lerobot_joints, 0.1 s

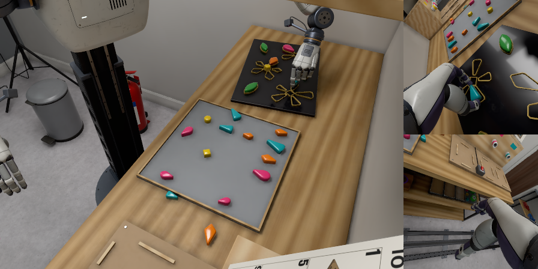R joints 81 125 -147 141 -15 -27 75, 190 -370 85, 0 0 -100, 100 0 0, 96, tips 15 -12 123, 21 106 124, 4 106 125, -13 107 122, -28 104 102. L joints 24 86 -65 70 148 -57 -115, 348 568 47, 0 0 -100, -42 91 0, 22, tips 15 -21 124, 15 -72 125, 6 -45 63, -10 -42 56, -22 -42 51. Torso joints 783. Base. Camera 876 -247 724, -56 40 -73, 60 80 -2
{"right_j1.pos": 80.8, "right_j2.pos": 124.6, "right_j3.pos": -146.7, "right_j4.pos": 140.9, "right_j5.pos": -14.7, "right_j6.pos": -27.3, "right_j7.pos": 74.6, "right_grip.pos": 100, "right_thumb_x.pos": 14.9, "right_thumb_y.pos": -12.0, "right_thumb_z.pos": 123.1, "right_index_x.pos": 21.1, "right_index_y.pos": 105.7, "right_index_z.pos": 124.2, "right_middle_x.pos": 3.9, "right_middle_y.pos": 106.3, "right_middle_z.pos": 125.3, "right_ring_x.pos": -12.5, "right_ring_y.pos": 106.7, "right_ring_z.pos": 121.6, "right_little_x.pos": -28.1, "right_little_y.pos": 104.4, "right_little_z.pos": 102.2, "left_j1.pos": 23.7, "left_j2.pos": 85.6, "left_j3.pos": -65.5, "left_j4.pos": 70.1, "left_j5.pos": 147.9, "left_j6.pos": -56.7, "left_j7.pos": -114.9, "left_grip.pos": 23, "left_thumb_x.pos": 15.0, "left_thumb_y.pos": -21.5, "left_thumb_z.pos": 124.2, "left_index_x.pos": 15.0, "left_index_y.pos": -71.8, "left_index_z.pos": 125.2, "left_middle_x.pos": 6.4, "left_middle_y.pos": -44.7, "left_middle_z.pos": 63.1, "left_ring_x.pos": -10.0, "left_ring_y.pos": -42.1, "left_ring_z.pos": 56.1, "left_little_x.pos": -21.8, "left_little_y.pos": -41.6, "left_little_z.pos": 50.9, "t1.pos": 783.3, "forward.pos": 0.0, "left.pos": 0.0, "turn_left.pos": 0.0}

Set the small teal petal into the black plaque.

{"right_j1.pos": 80.8, "right_j2.pos": 124.7, "right_j3.pos": -146.7, "right_j4.pos": 140.9, "right_j5.pos": -14.8, "right_j6.pos": -27.2, "right_j7.pos": 74.6, "right_grip.pos": 100, "right_thumb_x.pos": 14.9, "right_thumb_y.pos": -12.0, "right_thumb_z.pos": 123.1, "right_index_x.pos": 21.1, "right_index_y.pos": 105.6, "right_index_z.pos": 124.3, "right_middle_x.pos": 3.9, "right_middle_y.pos": 106.3, "right_middle_z.pos": 125.3, "right_ring_x.pos": -12.6, "right_ring_y.pos": 106.7, "right_ring_z.pos": 121.6, "right_little_x.pos": -28.2, "right_little_y.pos": 104.3, "right_little_z.pos": 102.2, "left_j1.pos": 23.1, "left_j2.pos": 84.5, "left_j3.pos": -65.6, "left_j4.pos": 68.9, "left_j5.pos": 148.7, "left_j6.pos": -56.5, "left_j7.pos": -116.2, "left_grip.pos": 7, "left_thumb_x.pos": 15.4, "left_thumb_y.pos": -30.0, "left_thumb_z.pos": 123.3, "left_index_x.pos": 15.9, "left_index_y.pos": -63.6, "left_index_z.pos": 123.9, "left_middle_x.pos": 6.5, "left_middle_y.pos": -44.7, "left_middle_z.pos": 63.1, "left_ring_x.pos": -10.4, "left_ring_y.pos": -41.6, "left_ring_z.pos": 56.8, "left_little_x.pos": -21.4, "left_little_y.pos": -41.6, "left_little_z.pos": 50.9, "t1.pos": 783.3, "forward.pos": -0.1, "left.pos": 0.2, "turn_left.pos": 0.0}
